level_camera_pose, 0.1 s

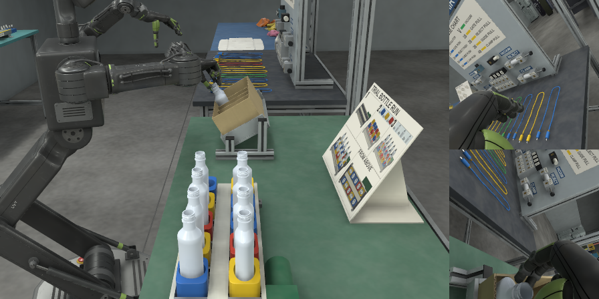R -48 471 1742, 50 87 -1, 45 -25 86, 25, tips 15 27 125, 24 67 125, 6 67 125, -10 40 66, -21 40 59. L -242 318 1934, 26 95 17, -79 31 -52, 96, tips 15 12 123, 21 -106 124, 4 -106 125, -13 -107 122, -28 -104 102. Base. Camera 654, -1 39 92, 100 2 0
R488618686550587499545475586025t500500500i500500500m500500500r500500500l500500500 L440579734526595517421531448096t500500500i500500500m500500500r500500500l500500500 B500500500

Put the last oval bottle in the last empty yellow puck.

R488618686550587499545475586017t500505500i500495500m500495500r500500499
